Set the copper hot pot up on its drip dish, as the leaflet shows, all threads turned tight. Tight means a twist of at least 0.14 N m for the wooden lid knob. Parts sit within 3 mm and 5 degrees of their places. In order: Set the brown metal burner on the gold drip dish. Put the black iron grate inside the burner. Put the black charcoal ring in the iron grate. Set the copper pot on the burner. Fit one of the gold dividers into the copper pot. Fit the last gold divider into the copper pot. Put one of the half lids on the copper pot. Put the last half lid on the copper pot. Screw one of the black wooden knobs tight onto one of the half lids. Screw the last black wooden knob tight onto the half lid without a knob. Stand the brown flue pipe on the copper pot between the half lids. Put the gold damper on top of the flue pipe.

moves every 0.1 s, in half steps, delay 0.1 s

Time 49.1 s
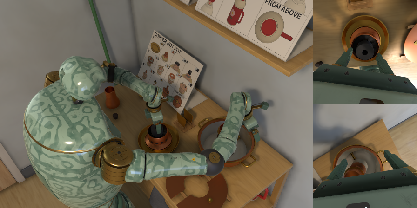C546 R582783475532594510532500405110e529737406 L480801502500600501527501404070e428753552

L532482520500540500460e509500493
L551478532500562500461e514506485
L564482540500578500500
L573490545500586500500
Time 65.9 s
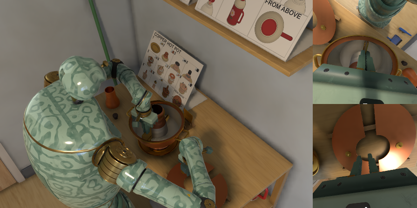C546 R515814439500600500562500421019e520749367 L469790485499600499418500557002e435746549

hold
hold
L498506500500500500524
hold
hold
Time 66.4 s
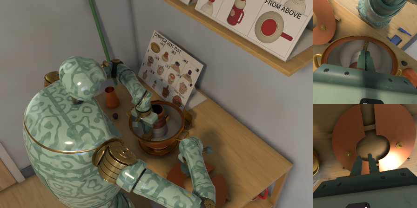C546 R515814439500600500562500421019e520749367 L469790485499600499418500557004e435746549

hold
L500494500
L502472502
L504446504500498500500
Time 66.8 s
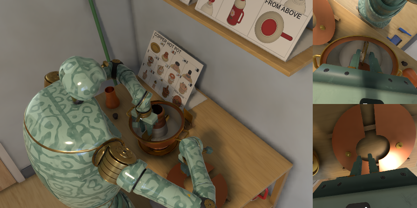C546 R515814439500600500562500421019e520749367 L469790485499600499418500557026e435746549

L509422509500492500500
L516408514500486500500
L531410528500478500500e505422511
L545426542500468500500e497438510
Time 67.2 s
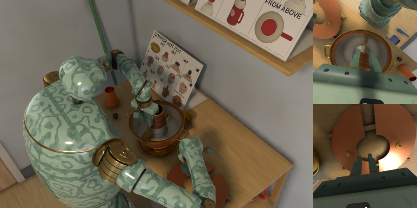C546 R515814439500600500562500421019e520749367 L471775488499600499415500552026e438731551

L562456556500456500500e495462507
L573486565500450500500
L576504569500446500500
L576512569500446500500
